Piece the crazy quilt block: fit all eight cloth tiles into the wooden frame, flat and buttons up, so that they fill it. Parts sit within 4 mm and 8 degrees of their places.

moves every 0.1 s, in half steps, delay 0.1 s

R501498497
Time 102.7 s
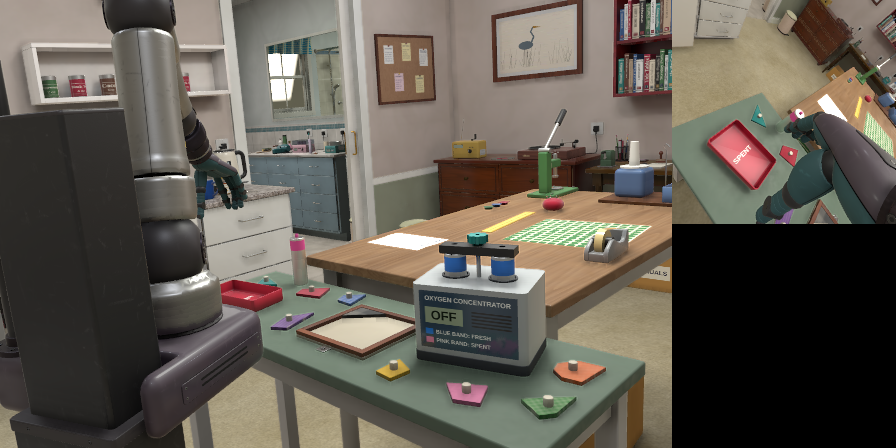C511 R429550579500600500541500591096t515488623i521606624m504606625r487607622l472604602e433460473

Rm500498500
Ri498500500m500481499r500489501l500498501
Ri496500500m500456485r500458494l502476507
Ri495500500m502446462r502437467l506446496
Rm502461457r503451448l507440468
Ri498500500m502484471r502479458l505464455
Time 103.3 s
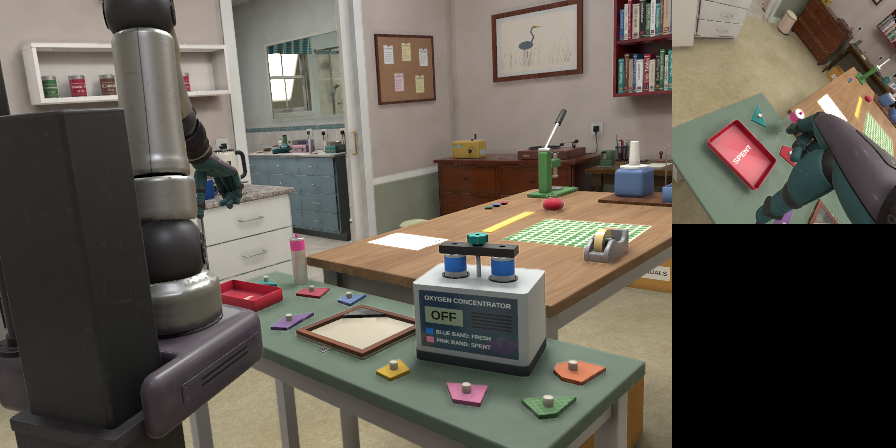C511 R429550579500600500541500591079t515488623i517606624m504560608r488560612l474575609e433460473

Rl501490466
Rm500499494l500501485
Rt500501500i500499500m500500495r500501495
R505508507t500512501i500489501l501501497
R509522525500502500500t500515501i500487501
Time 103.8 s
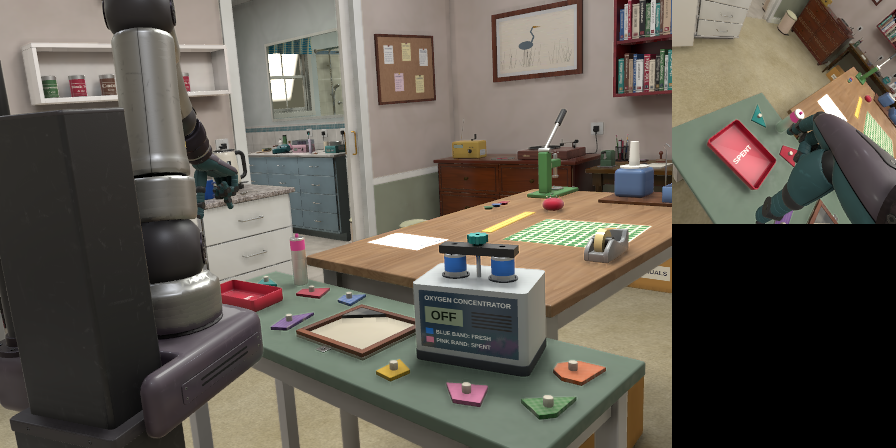C511 R429550579500600500541500591069t515489623i515604624m506544575r490540568l479539561e433460473

R516542547t500514501i500485501l500500499
R522560571500504500500t500513500i500486500
R530574587500506500500t500513500i500487500
R533584599502506499500t500513500i500488500
R534588603502506499500t500511500i500488500
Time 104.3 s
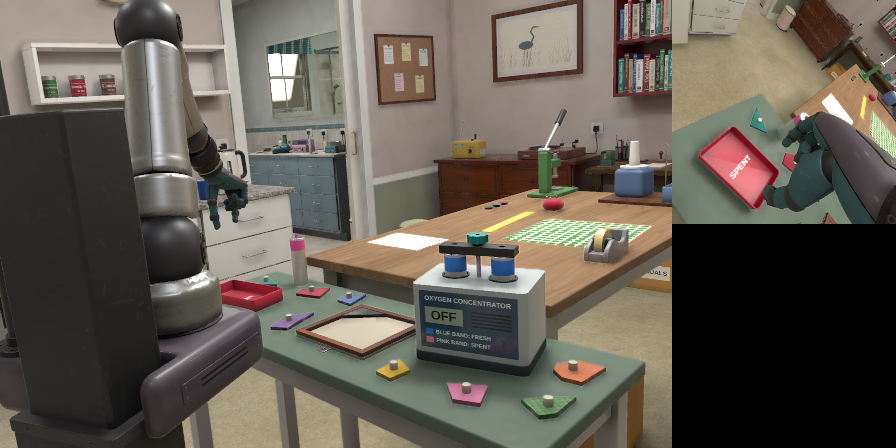C511 R433561591500600499543501590034t515512624i515580625m506544574r490540566l478539560e432465486

R535590605502506499500t500509500i500488500
R536590607503506501500t500509500i500495500
R536590607503506501500t500502500i500496500
R534588603502506499500t500504500
R533586599502506499500t500503499i500496499
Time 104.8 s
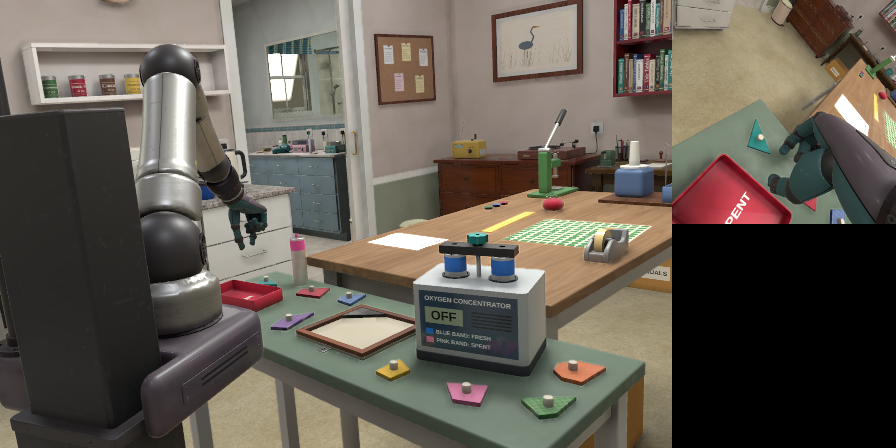C511 R439578612500600500547500588016t515524625i516568625m506544574r490540566l478539560e431480511

R527576586502506499500t501513497i501487497m500500498r500500498l501500498
R521566567t500505499i500496499m500500499r500500499l501500500
R515544544t501510498i501491498m500500498r500500498l500500498
Rt499495502i499507502m500500501r500500501l500500501
R503506507
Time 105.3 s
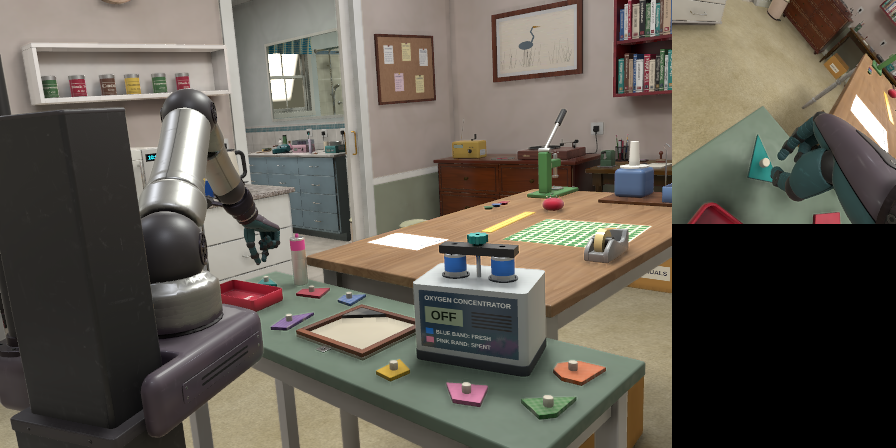C511 R444594629501600499550500587002t516534623i516559624m506544573r490540565l479539559e433498527

Rm500500502
hold
Rt500499500
hold
hold
R500496496
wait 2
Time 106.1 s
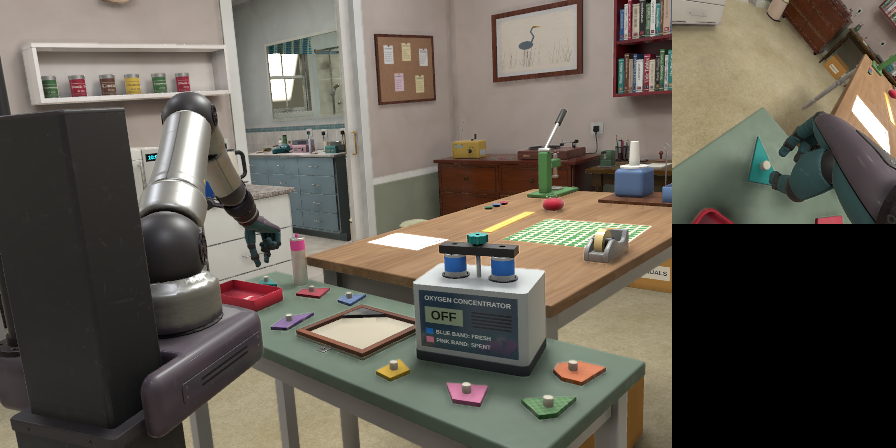C511 R444595630501600500550500587011t515528625i515565626m506544575r490540566l479539559e433499527

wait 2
R501500497
R503504501
R503508503
R503510503
R503512503
R503512501
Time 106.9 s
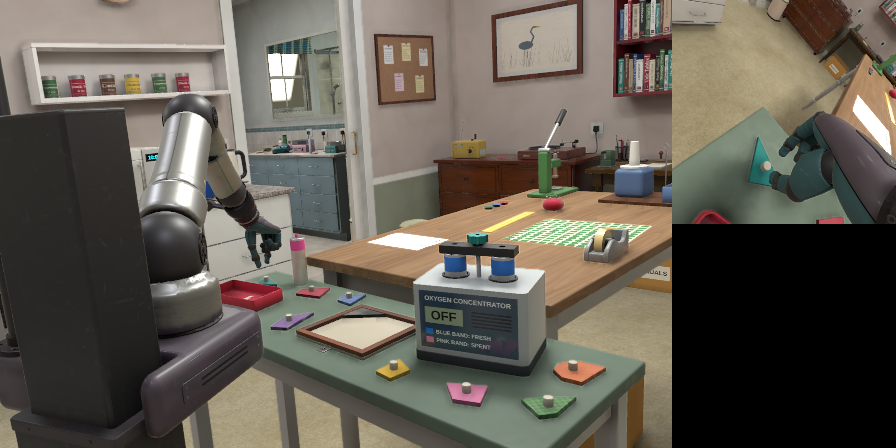C511 R444596631501600500550500587011t515528625i515565626m506544575r490540566l479539559e433500528

R502512499
R502512499
R501512497
R502514499
R502514499
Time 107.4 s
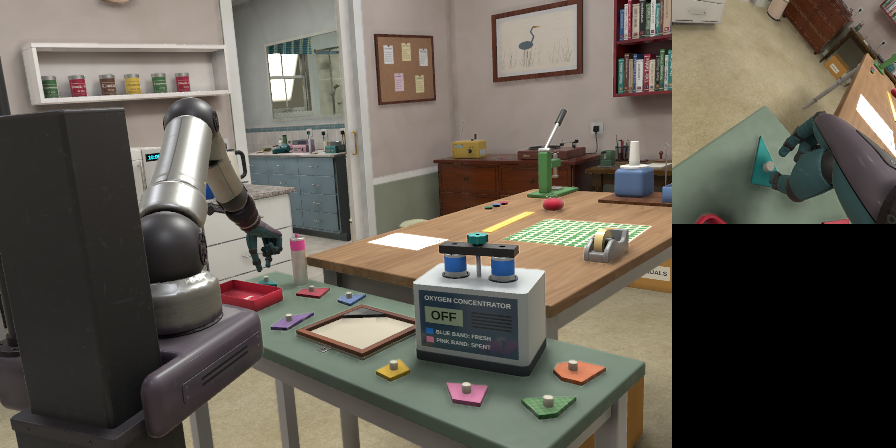C511 R445599631501600500550500587011t515528625i515565626m506544575r490540566l479539559e433502529

R502514499
R501512497
R499510498
R499510498
R501510497
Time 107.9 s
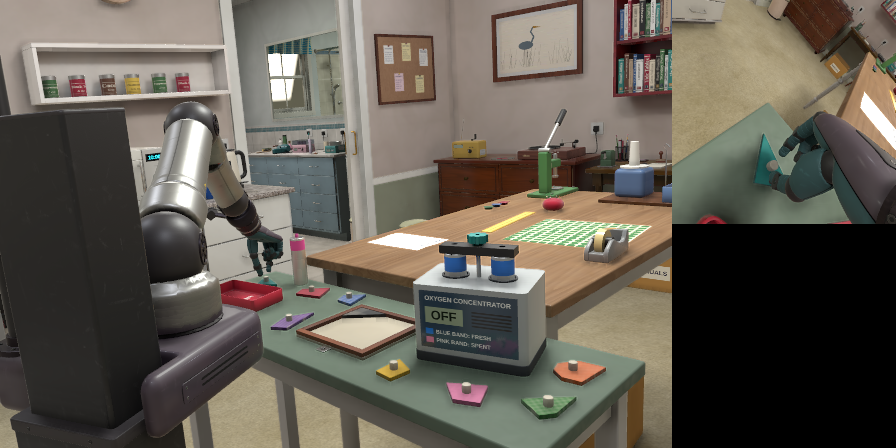C511 R445602631501600500550500587011t515528625i515565626m506544575r490540566l479539559e433504530

R501510497
R501510497
R501510497
R501510497
R501508497
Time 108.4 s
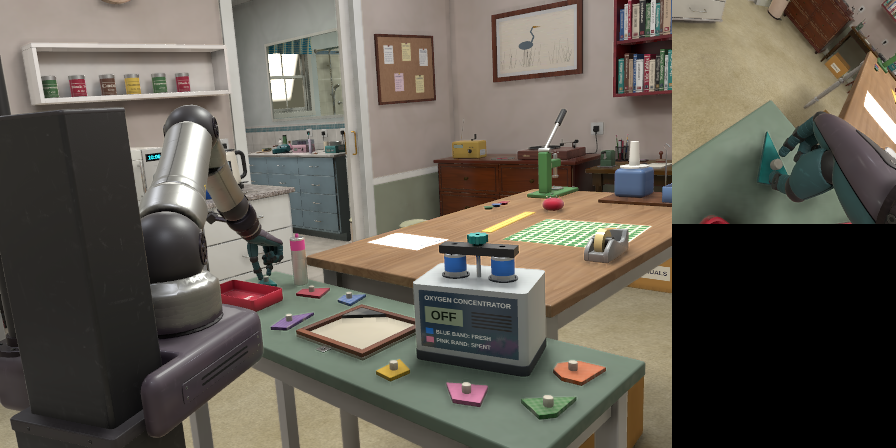C511 R445605631501600500550500587011t515528625i515565626m506544575r490540566l479539559e432505531

R501508497
R502508499
R501510497
R501510497
R501512497
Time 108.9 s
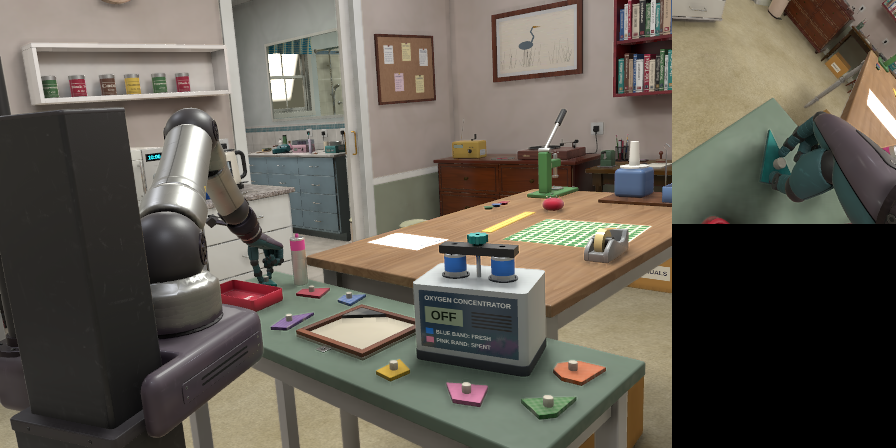C511 R445607632501600500550500587011t515528625i515565626m506544575r490540566l479539559e432507532

R501498497
hold
hold
hold
Ri499502500
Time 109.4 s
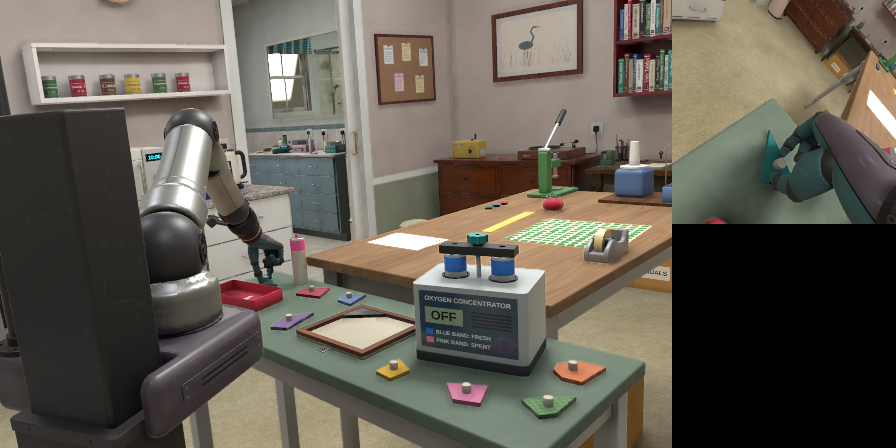C511 R445607632500600500550500587011t515528625i515565625m506544575r490540566l479539559e432507532

hold
Rt500506500i500495500
R504498498501500502500
Rt500506500i501494500
R504498498t500505500i501494500
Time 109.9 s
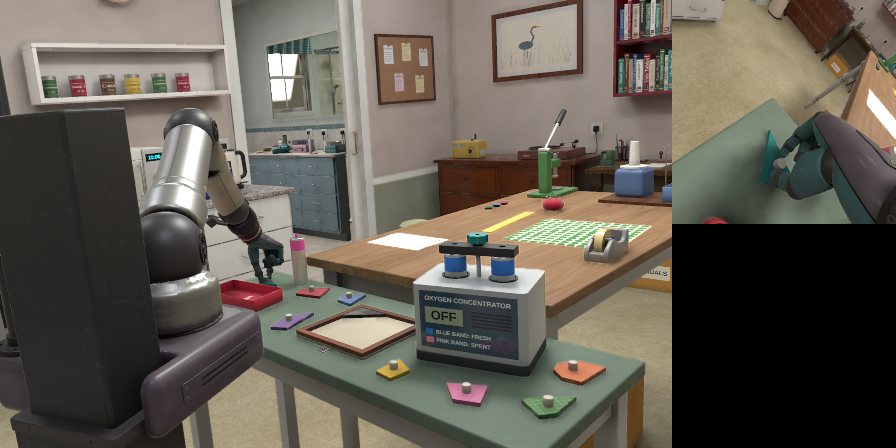C511 R445607632500600500550500587006t515532625i515562626m506544575r490540566l479539559e432507532

Rt500500499i501494500
Rt500502499i500497499
Rt501506498i501495498m500500499r500500499l500500499
Rt501509498i501495498m500500497r500500497l500500497
R501496497l501500497
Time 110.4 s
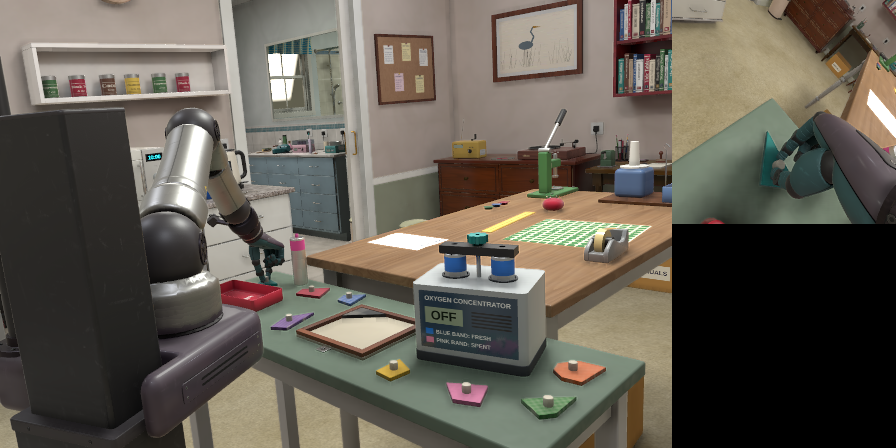C511 R445607632500600500550500587003t515533624i516558626m506544574r490540566l479539559e432506532

R501494497t500506499m500500497r500500497
R501484497m500500497r500500497l501501498
R500462496500498500500
R499440487500490500500t500505499i500495499m500500497r500501498l500501498
R496430471500476500500
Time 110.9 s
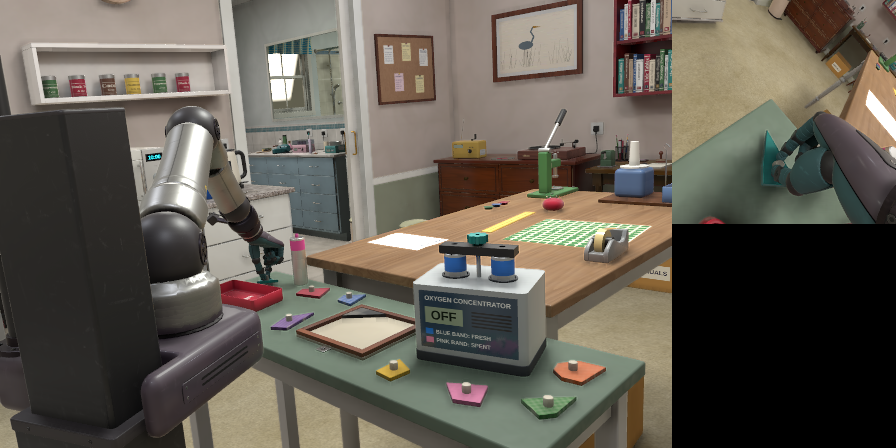C511 R445605632500600500550500587000t515537624i516557625m506544570r490540561l479540555e433505531

R493436455498464501500
R492450447500454500500m500500498r500501499
R490466443500450500500
R492478442500450500500
R494486441499450503500
